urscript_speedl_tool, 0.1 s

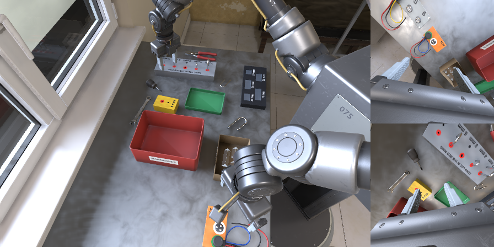R -97 671 762, 0 100 0, 78 0 62, 58. L 109 588 154, 0 100 0, -45 0 90, 110. Camera 846, -3 83 56, 100 4 0

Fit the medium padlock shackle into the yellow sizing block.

speedl(in_tool([0.089, 0.094, 0.033, -0.02, -0.06, -0.70]), a=5) # right
rq_move(120) # right
speedl(in_tool([0.000, 0.000, 0.000, 0.00, 0.00, 0.00]), a=5) # left
rq_move(0) # left
